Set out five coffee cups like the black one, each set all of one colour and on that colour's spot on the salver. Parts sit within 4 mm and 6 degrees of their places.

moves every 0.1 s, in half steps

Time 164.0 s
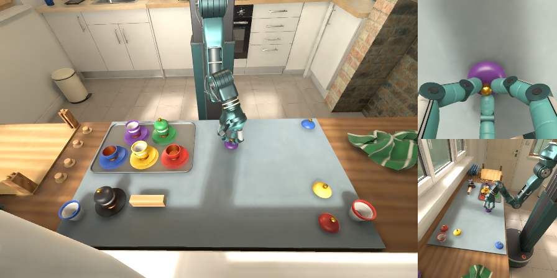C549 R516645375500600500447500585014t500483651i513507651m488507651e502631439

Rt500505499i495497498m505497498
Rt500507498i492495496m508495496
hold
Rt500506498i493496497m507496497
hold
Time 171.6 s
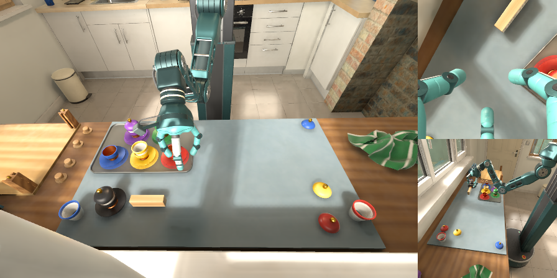C549 R474608329500596473491527596062t500461653i534520653m466520653e484606404

R594488441486484498500t500493500i506504500m494504500
R597488445484484498500t500493500i506504500m494504500
R597488447484484498500
R599490451486486496500
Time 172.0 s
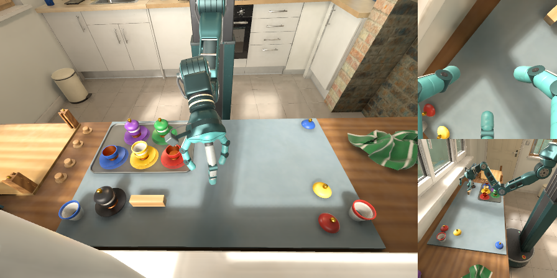C549 R496606316505593463479537590079t500452653i541524652m459524653e493604401

R601488453486486496500
R603488457486486496500
R605488461486486496500
R605490465486486494500
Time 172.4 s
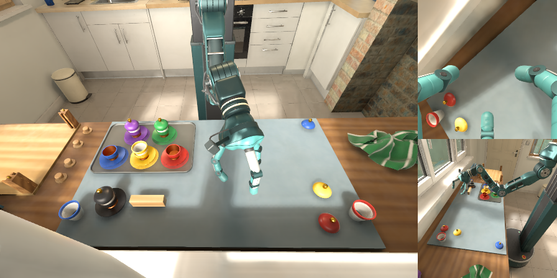C549 R518603307511589455472546584080t500451653i542524652m458524653e503602399

R605490467488486494500
R605490469488488494500
R607488473488488494500
R609488477488488494500
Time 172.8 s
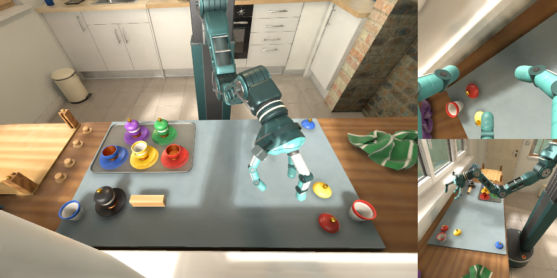C549 R540601301519584450466554577080t500451653i542524652m458524653e512599398

R610488481488486494500
R610488483488486494500
R610488487490488492500
R610488489490488492500
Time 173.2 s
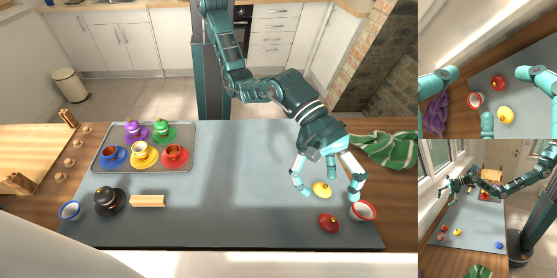C549 R563598298527579446462561570080t500451653i542524652m458524653e522595397

R610490491492488494500
R610490493492488494500
R612488497492488494500
R610490501492488494500
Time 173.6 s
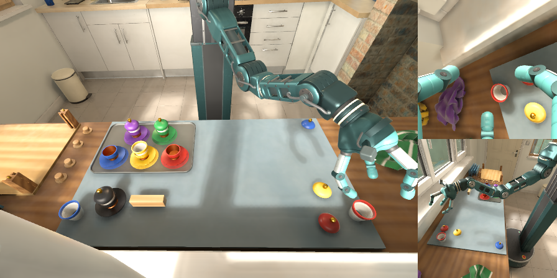C549 R587596297535575444459566563080t500451653i542524652m458524653e532588397

R606492503494488494500
R598496503496488494500
R578500504496490496500
R554504505
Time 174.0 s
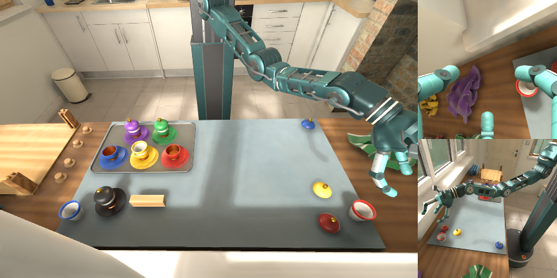C549 R605596298541573445456569558080t500451653i542524652m458524653e540578396

R528506503498498498500
hold
hold
hold
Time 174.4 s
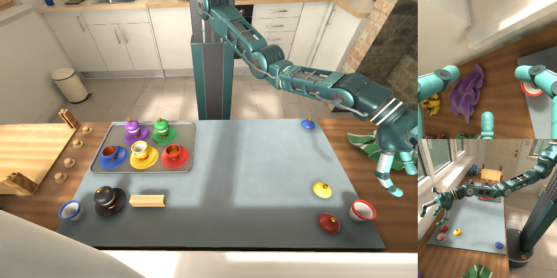C549 R608596298542572445457569557080t500451653i542524652m458524653e542576396

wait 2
R500502500
R500512500e500512498
R500526500e500526498
R498542500e500540500
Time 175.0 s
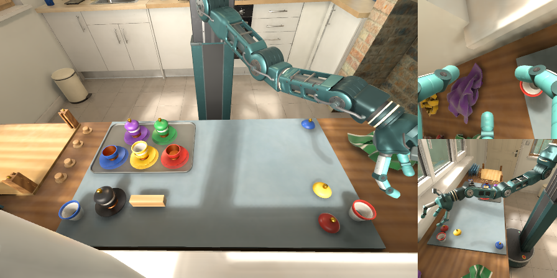C549 R608599298542572445456569557080t500451653i542524652m458524653e542579396

R500550498e498542500
R500552498e498544500
R500546500e500544500
R500540500e500542500
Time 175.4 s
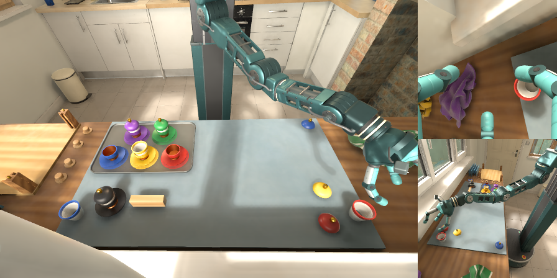C549 R608609298542572445457569557080t500451653i542524652m458524653e542587397

R500542502e500544500
R500542500e500542500
R500542500e500542500
R500540500e500542498
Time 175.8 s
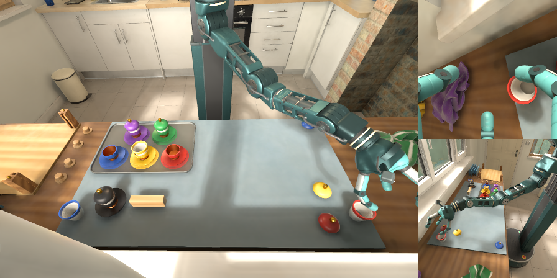C549 R608618298542572445456569557080t500451653i542524652m458524653e542596397

R500538500e500542500
R500540500e500542500
R500542500e500542500
R500540500e500542500
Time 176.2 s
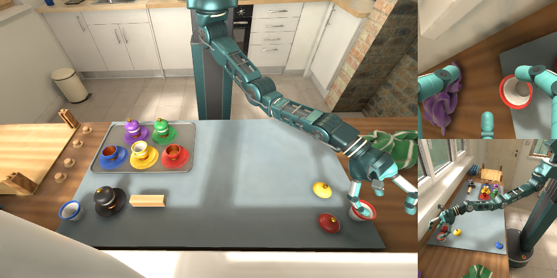C549 R608627298542572445457569557080t500451653i542524652m458524653e542605397

R500528500e500536498
hold
hold
hold
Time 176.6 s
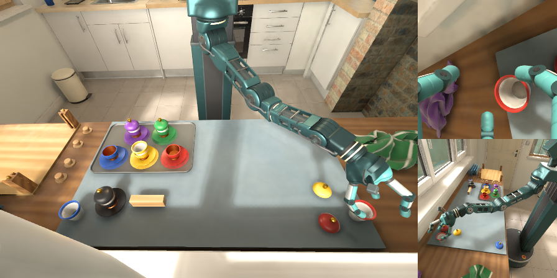C549 R608630298542572445457570557080t500451653i542524652m458524653e542609396

hold
hold
R498512500
R498522502
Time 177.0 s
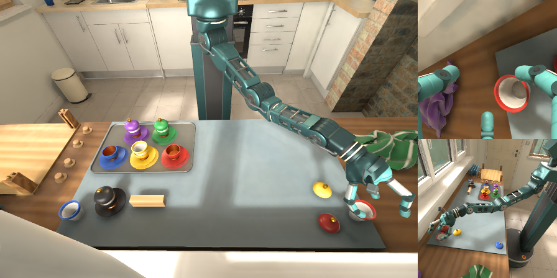C549 R608631298542572445456569557080t500451653i542524652m458524653e542610396

R498532502
R500534502
R500532500
R500526500t500503500i498499500m502499500
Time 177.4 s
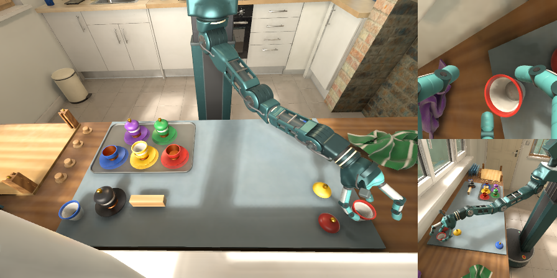C549 R607637298542572445456569557080t500451653i542524652m458524653e542612397

R500516500t500504499i495497499m505497499
R500510500t500502500i498499500m502499500
hold
hold
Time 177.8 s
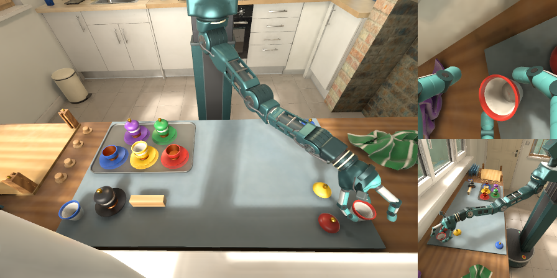C549 R607640298542572445456569557075t500454653i539523652m461523652e542612397

hold
Rt500505500i496498500m504498500
Rt500504499i495497499m505497499
Rt500502500i498499500m502499500
Rt500502500i498499500m502499500
Rt500505499i495497499m505497499
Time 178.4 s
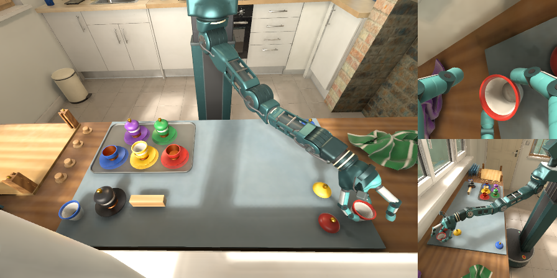C549 R607640298542572445457569557068t500457653i536521652m464521652e542612397

Rt500505500i496498500m504498500
R498502500t500501500i499500500m501500500
R498504500t500502500i496498500m504498500
Rt500506499i491495498m509495498
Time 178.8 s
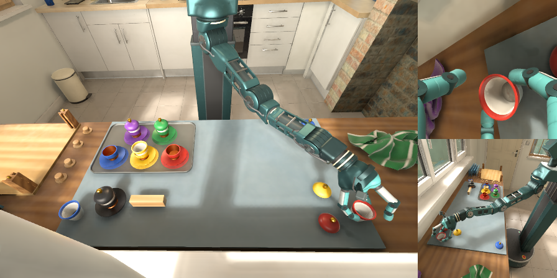C549 R607640298542572445457570557062t500461652i534520652m465520652e542612397

Rt500509498i488493497m513493497
Rt500507498
Rt500503499m511494497
Rt500495502i499499501m501499501
R500496502t500494502
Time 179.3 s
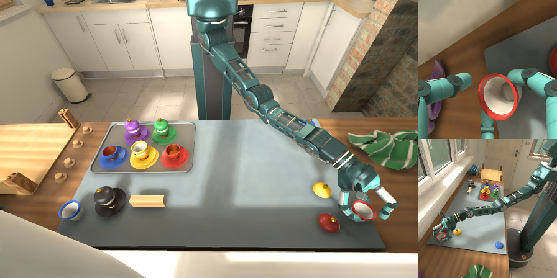C549 R607640298542572445457569557055t500468651i533519652m467519652e541612397

R500484500e500484500
R502470500i497498500m503498500e500464500
R500450500m504498499e500452498
R500442502i496498499e500452500
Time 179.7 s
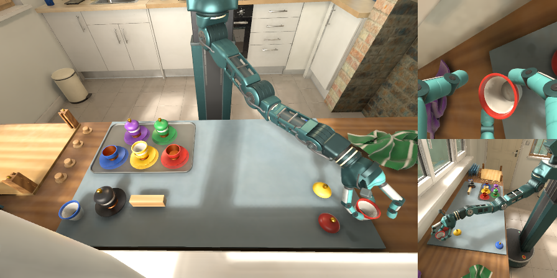C549 R607636298542572445457569557060t500464652i534520653m466520653e542607397

R500442502m505497498e500454500
R500446500i495497498e500452500
R500454500e500454500
R500456500e500454498
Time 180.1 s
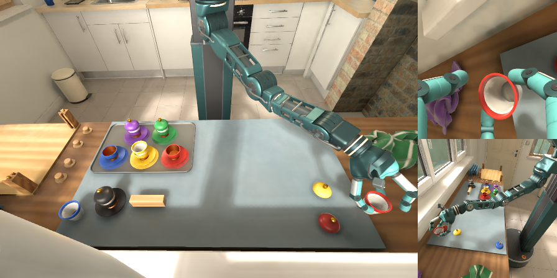C549 R607623298542572445457570557059t500464652i534519653m467519653e542597397

R500464500m505497498e500456500
R500476500i494497498e498462500
Ri494497499m506497499
R498498500
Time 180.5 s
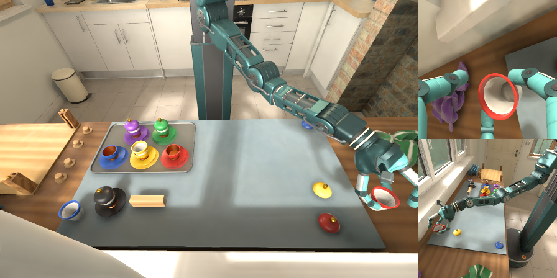C549 R607617298542572445457570557059t500464652i533519652m467519652e542589397

Ri494496499m507496499
hold
hold
R480496493500502500500i493496498
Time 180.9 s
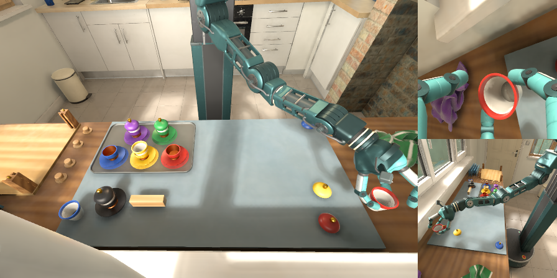C549 R607618298542572445456569557059t500464652i533519653m467519653e541590397

R456496483500506500500m507496498
R427498474500510500500i492496498m508496498
R409500470500512500500
R395502469500514500500i492495498
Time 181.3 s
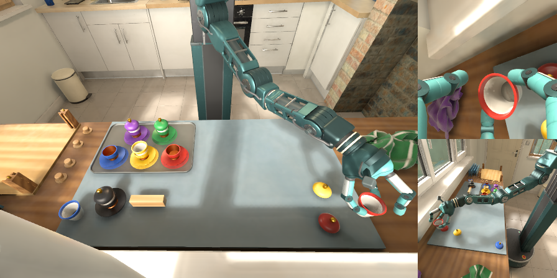C549 R597617294539572443459569559059t500464652i533519653m467519653e535595396

R391500469500514500500m508495498
R391500473500516500500
R389500477500516500500i491495498m509495498
R387504483500514500500
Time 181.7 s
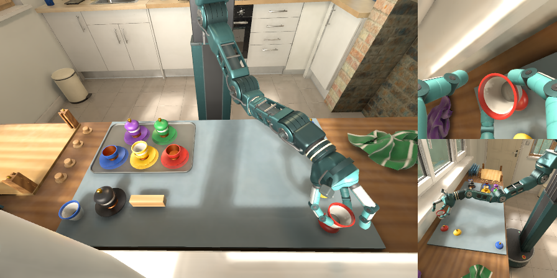C549 R575618288533572439466569563059t500464652i533519653m467519653e525602395

R388502487500514500500
R386502493500514500500m509495498
R388500499500516500500i490494498
R386500507500516502500m510494498
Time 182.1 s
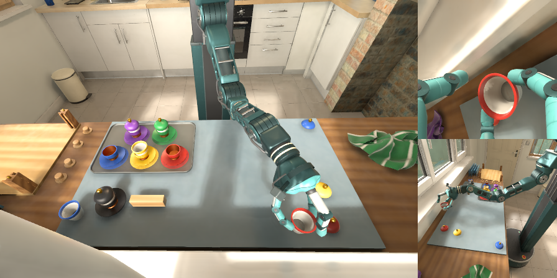C549 R548618285526572435474570567058t500464652i533519653m467519653e515608396

R388502513500514502500
R389502521500514500500
R391502527500514500500
R393502537500514500500
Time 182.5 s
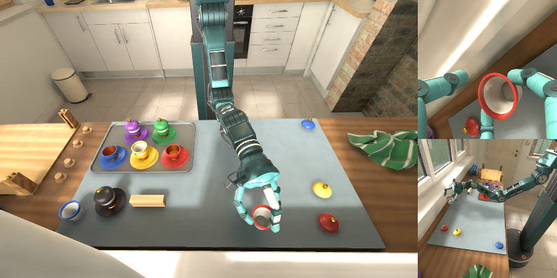C549 R525619289519572433480570569058t500464652i533519653m467519653e505615400

R397502543500514500500m511494497
R399502551502514500500i489494497
R402500557502514500500
R408502565500514500500
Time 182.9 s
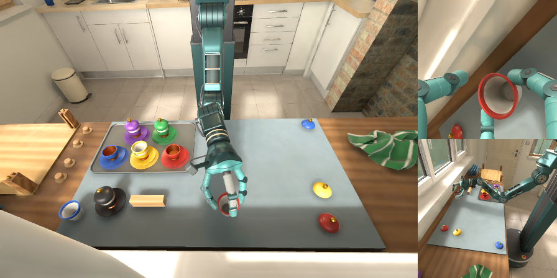C549 R504619299513572432487569571058t500464652i533519653m467519653e497623407

R412502570500514502500
R418502576500514502500m512493496
R420500580500514500500i488493496
R426502586502514500500
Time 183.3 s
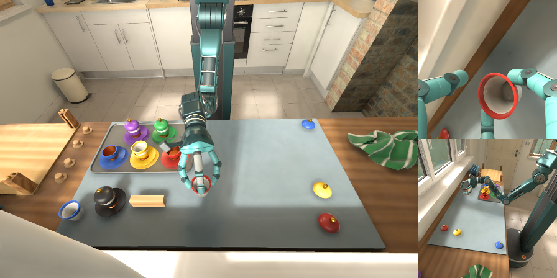C549 R488619312506572430493570571058t500464652i533519653m467519653e491631418

R430502588502514500500
R434502592500514500500
R439502596500514500500
R443502598502516500500
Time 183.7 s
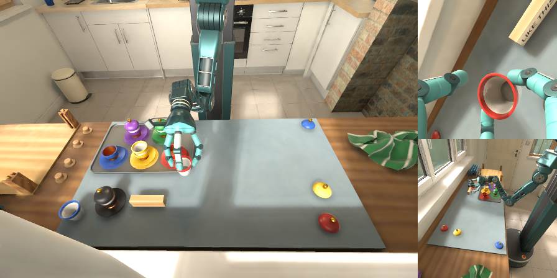C549 R471620333499571430502570571058t500464652i533519653m467519653e487638430

R447504597502516500500
R451508595502516500500m512493496
R458512589500514500500i487493496
R470516571500512500500
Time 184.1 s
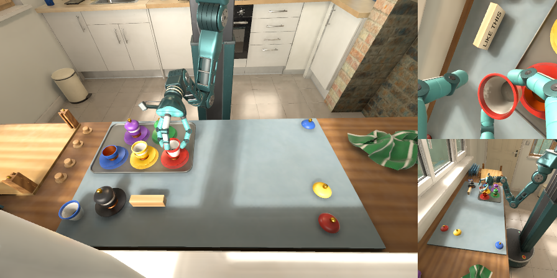C549 R462621350492572431509570571058t500464652i533519653m468519653e487642442

R479518551502510500500m513493496
R489512524
hold
hold
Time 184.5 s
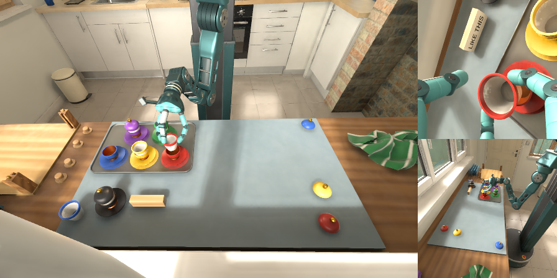C549 R458623359488572432513569571058t500464652i533519653m468519652e489644448

R500500500i487492496
hold
R500502500m513492496
R500514500
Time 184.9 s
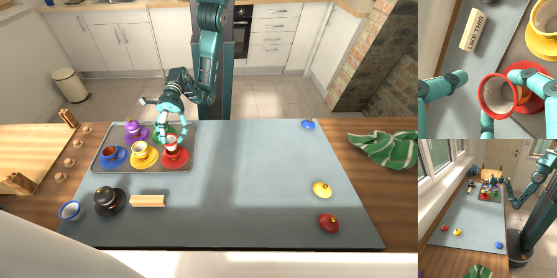C549 R457624359488572432513569571058t500464652i533519653m467519652e489644448

R500526500
R502534500i486492495
R500536500m514492496
R500536502
